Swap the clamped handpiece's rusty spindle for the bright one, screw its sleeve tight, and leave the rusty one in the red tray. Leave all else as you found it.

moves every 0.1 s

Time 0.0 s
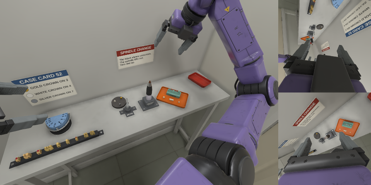C544 R527560372469588534594533502094e594573325 L431567307530568567433465565094e389540190

hold
B501500496
B504500486
B508500471
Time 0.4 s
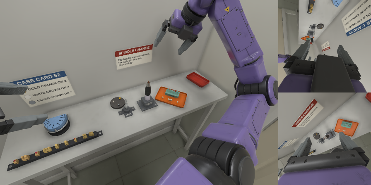C544 R527560372469588535594533502094e593573326 L431567307530568567433465565094e389540189

R501501501 B511500456
L501501502 B514499444
B517499434
R502500500 L502500501 B520499428
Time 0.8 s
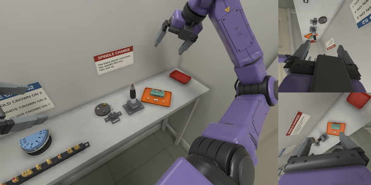C544 R528560372469588534594533502094e592574327 L431567307530568567433465565094e390540187

B520499424
L500500501 B520499423
B520499424
B519499430
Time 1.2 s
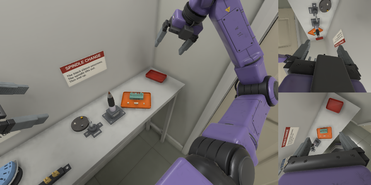C544 R528560372468588534594533502094e592574327 L431567307530568567433465565094e390540187

B517499437
B514499448
B510499461
R499499499 B506500475
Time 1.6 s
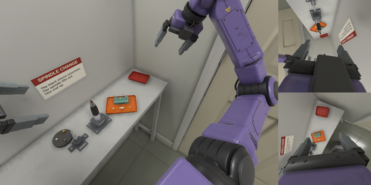C544 R528560372468589534594533502094e593574325 L431567307530568567433465565094e389539189

L499499498
R498499499
hold
L499500499
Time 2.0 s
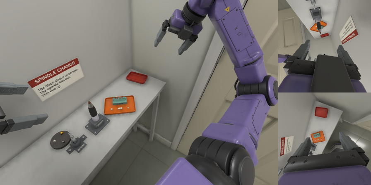C544 R528560372469588534594533502094e594573326 L431567307530568567433465565094e389540191

hold
R500500500
hold
hold
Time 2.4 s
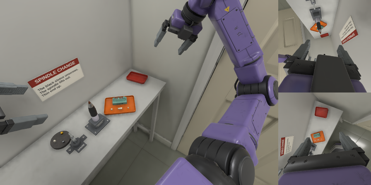C544 R527560372469589534594533502094e594573325 L431567307530568567433465565094e389540190

R496494497501498500460 L504502505499501502460
R492488494502495500460 L508505511498502504460
R487483490505490500460 L512509516495505507467
R484483487508486501480 L514511518493507510500
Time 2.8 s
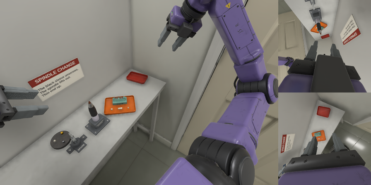C544 R525556370467588535594532509041e593572326 L433569310528571564436464568046e390538194

R480485484510482501500 L515512520490510514500
R477488482511479501500 L516512521489512516500
R475494481511477501500 L517513522488513516500
R474500480512476501500 L517514522487513516500
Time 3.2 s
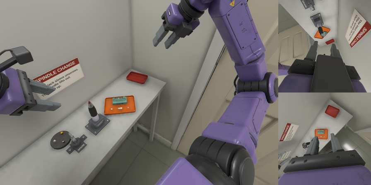C544 R518553365458583537589531533040e592571326 L438573317523582552452464580046e396533208

R474506480512477501500 L517514522487514515500
R475510480512477501500 L517514522487515515500
R476514480512477501500 L517514521487515514500
R477516481511476501500 L516515521486515514500
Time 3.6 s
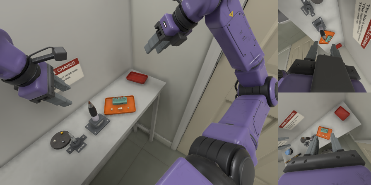C544 R511555359449578536579526555040e594574325 L443577323517591538468469590046e405530223

R478519482511476501500 L516516520486516513500
R479520483511476501500 L516517520485516512500
R480521483512477502500 L515519519485516511500
R481521483512477502500 L514520518485516510500
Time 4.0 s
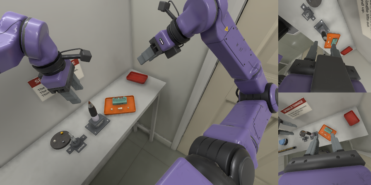C544 R504562354440574531562518577040e597578323 L447582329509598520488481598046e418532238

R481521483512477502500 L512522515486516509500
R481522483512476501500 L511522512487515508500
R482521483511477501500 L508523508490512506500
R482520483510479501500 L505522505493512505500
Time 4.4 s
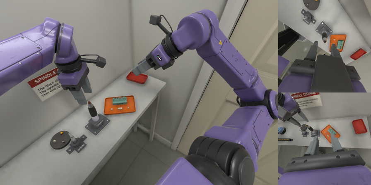C544 R497569348431569523538506592040e599583320 L451590333501600503507497600046e431538249

R484519485508484501500 L503516502496527503500
R485517487506488501500 L501509501498543502500
R490513490 L500503500499541500500
hold
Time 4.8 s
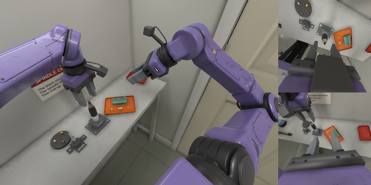C544 R493574344428567519525500597040e600586318 L452593334500600500543500590046e433541252

hold
hold
hold
hold
L500506500500503500500
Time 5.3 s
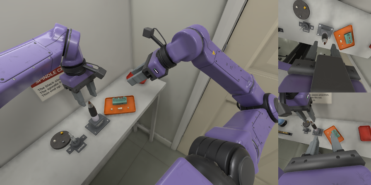C544 R493575344428567518525500597040e600586318 L452593334500600500548500588046e433541252

L500512500500506500500
L500520500500511500500
L500525500500516500500
L500530500500520500500e493508502
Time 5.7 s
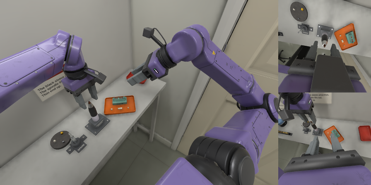C544 R493575344428567518525500597040e600586318 L452598334500600500556500583046e431543253

L500532500501523500500e493507502
L500533500500523500500e494509502
L500531499500522500500e492511503
L500527500500518500500e493511503
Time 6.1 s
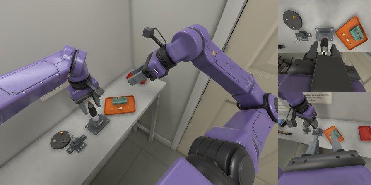C544 R493575344428567518525500597040e600586318 L452607334500600500573500569046e429546254

L500522500500513500500
L500514500
L500508499500504500500
hold
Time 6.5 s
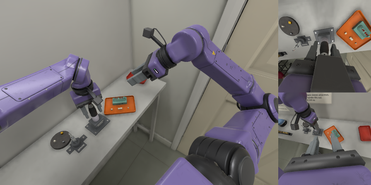C544 R493575344428567518525500597040e600586318 L452614334500600500582500558046e428548254

L500501500500501500460
L500500500500500500460
L500500500500500500460
hold
hold
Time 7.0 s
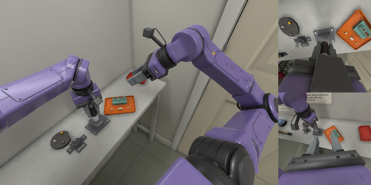C544 R493575344428567518525500597040e600586318 L452614334500600500582500557027e427549254

hold
L500500500500476500500
L500500500500453500500
L500500500500433500500
L500500500500425500500
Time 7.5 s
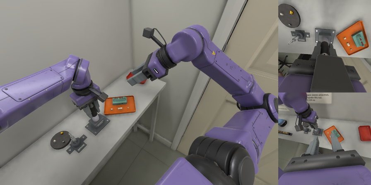C544 R493575344428567518525500597040e600586318 L452614334500600500557500582027e428548254

L500500500500423500500e505495499
L500500500500422500500
L500500500500422500500
L500500500500422500500
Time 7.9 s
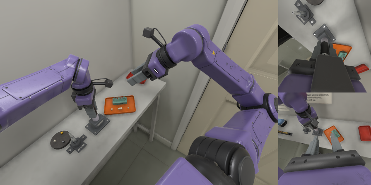C544 R493575344428567518525500597040e600586318 L452614334500600500477500597027e429547254

L500499500500423500500
L500499500500423500500e506494499
L500499500500423500500
L500499500500422500500
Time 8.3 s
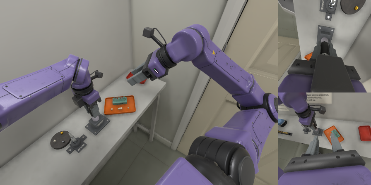C544 R493575344428567518525500597040e600586318 L452614334500600500412500548027e430545254

L500499500500422500500
L500499500500422500500
L500499500500423500500
L500499500500423500500
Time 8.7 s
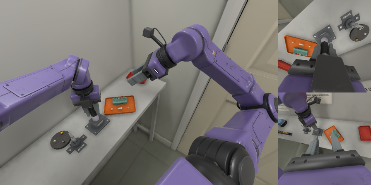C544 R493575344428567518525500597040e600586318 L452614334500600500406500467027e432544254

L500499500500423500500
L500499500500422500500
L500499500500422500500e499501500
L500499500500422500500
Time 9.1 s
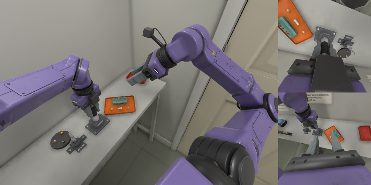C544 R493575344428567518525500597040e600586318 L452614334500600500452500412027e433543253

L500499500500423500500
L500499500500423500500e498501500
L500499500500423500500
L500499500500422500500
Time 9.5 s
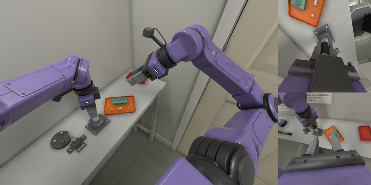C544 R493575344428567518525500597040e600586318 L452614334500600500542500409027e433544254

L500499500500422500500
L500499500500426500500
L500499500500446500500
L500499500500468500511
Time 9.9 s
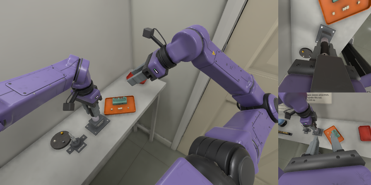C544 R493575344428567518525500597040e600586318 L452614334500600500594500466027e434543254

hold
hold
hold
L500500499500504500500
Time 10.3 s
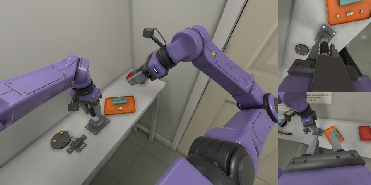C544 R493575344428567518525500597040e600586318 L452614334500600500597500477038e434543254

L500500499500524500500
L500500500500546500500
L500500500500564500500
L499500500500573500500
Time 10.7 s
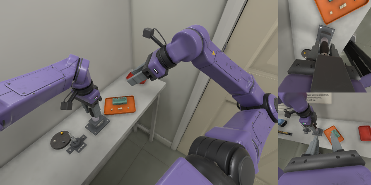C544 R493575344428567518525500597040e600586318 L452614334500600500587500451038e433544254

L500501500500576500500
L500500500500577500500
L500500500500577500500
L499500500500577500500
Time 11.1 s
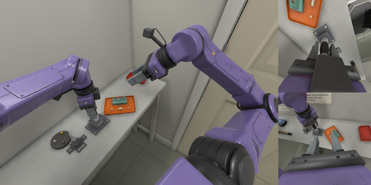C544 R493575344428567518525500597040e600586318 L452614334500600500524500403038e430546254

L500500500500578500500
L500500499500578500500
L500500499500577500500
L500500500500577500500
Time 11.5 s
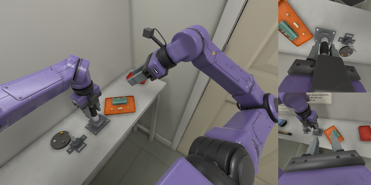C544 R493575344428567518525500597040e600586318 L452614334500600500436500423038e428547254

L500500500500577500500e499502500
L500500500500578500500
L500500500500578500500
L500499500500577500500
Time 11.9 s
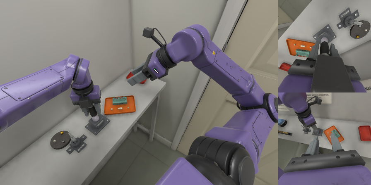C544 R493575344428567518525500597040e600586318 L452614334500600500400500496038e428548254

L500500500500577500500
L500500500500577500500
L500500500500578500500
L500500500500578500500
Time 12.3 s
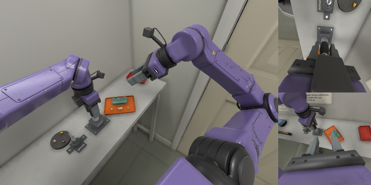C544 R493575344428567518525500597040e600586318 L452614334500600500430500572038e427549254

L500500500500577500500
L499500499500577500500e499500500
L499500499500577500500
L499499500500577500500
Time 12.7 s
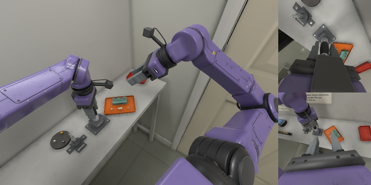C544 R493575344428567518525500597040e600586318 L452614334500600500506500600038e426550254

L500499500500578500500
L500500500500574500500
L500500500500554500500
L500500500500531500500
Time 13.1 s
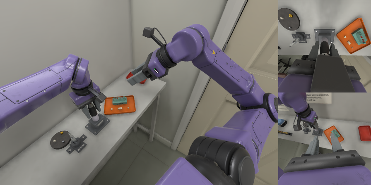C544 R493575344428567518525500597040e600586318 L452613334500600500575500566038e425550254

hold
L500500500500504500462
hold
hold
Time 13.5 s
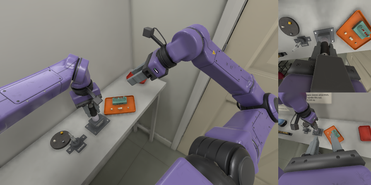C544 R493575344428567518525500597040e600586318 L452613334500600500582500557028e425551254

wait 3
L500500499500477500500
L500500499500454500500
L500500499500434500500
L500500499500427500500e503496500
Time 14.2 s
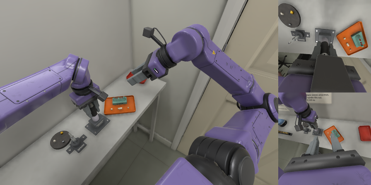C544 R493575344428567518525500597040e600586318 L452613334500600500556500583028e425550254

L500500500500424500500
L500500500500423500500
L500500500500422500500
L500500500500422500500
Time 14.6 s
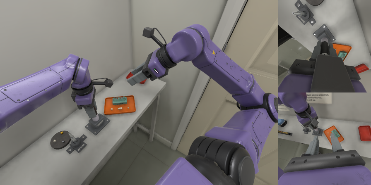C544 R493575344428567518525500597040e600586318 L452613334500600500477500597028e426549254

L500500500500423500500
L500500500500423500500e503496499
L500500500500423500500
L500500500500422500500
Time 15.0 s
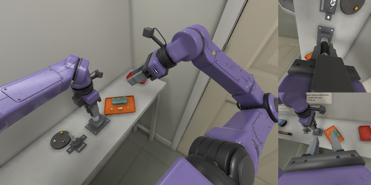C544 R493575344428567518525500597040e600586318 L452613334500600500412500548028e427549254

L500500500500422500500
L500500500500422500500
L500500500500423500500e504496499
L500500500500423500500
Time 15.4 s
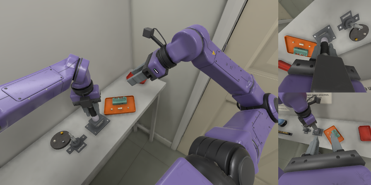C544 R493575344428567518525500597040e600586318 L452613334500600500406500467028e428548254

L500500500500423500500
L500500500500422500500
L499500500500422500500
L499500500500422500500e506494499
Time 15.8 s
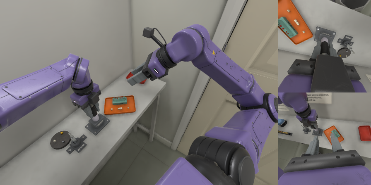C544 R493575344428567518525500597040e600586318 L452613334500600500452500412028e429547254

L499500500500423500500
L499500500500423500500
L499500500500423500500
L499500500500422500500
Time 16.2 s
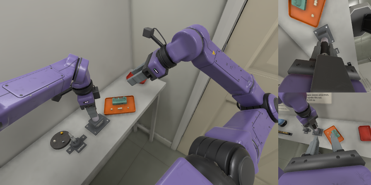C544 R493575344428567518525500597040e599586318 L452613334500600500542500409028e431545254

L499500500500422500500
L499500500500426500500
L500500500500446500500
L500500499500468500510
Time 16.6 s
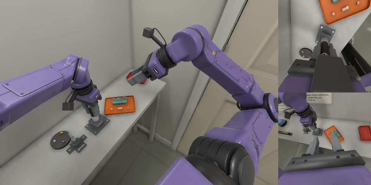C544 R493575344428567518525500597040e600586318 L452613334500600500594500466028e432544254

hold
hold
L500499500
L500499500500504500500
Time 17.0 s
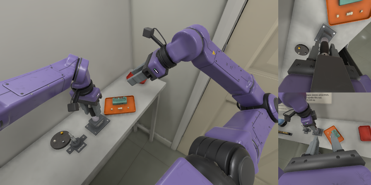C544 R493575344428567518525500597040e600586318 L452613334500600500597500477038e432544253

L500499500500524500500
L500500500500546500500
L499500500500564500500e497503501
L499500500500573500500
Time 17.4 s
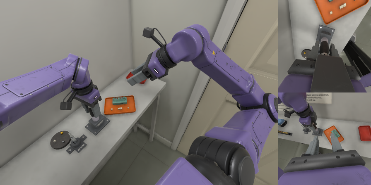C544 R493575344428567518525500597040e600586318 L452613334500600500582500443038e432544254

L500500500500576500500
L500500500500577500500
L500500500500577500500
L500500500500577500500
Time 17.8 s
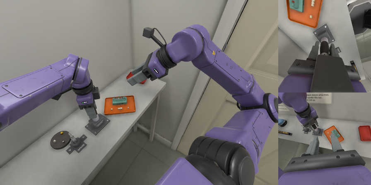C544 R493575344428567518525500597040e600586318 L451613334500600500514500401038e430546254

L500500500500577500500
L500500499500578500500
L500500500501578500500
L500500500501578500500e497501499
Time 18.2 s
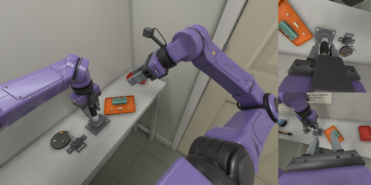C544 R493575344428567518525500597040e600586318 L452613334500600500444500417038e429547254

L500500500500577500500
L500500500500577500500
L500500500500577500500
L500500499500577500500
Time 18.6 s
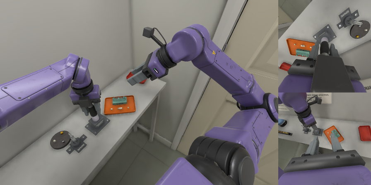C544 R493575344428567518525500597040e600586318 L452613334500600500400500496038e428548254

L500500499500577500500
L500500500500578500500
L500500500500578500500
L500500500500578500500
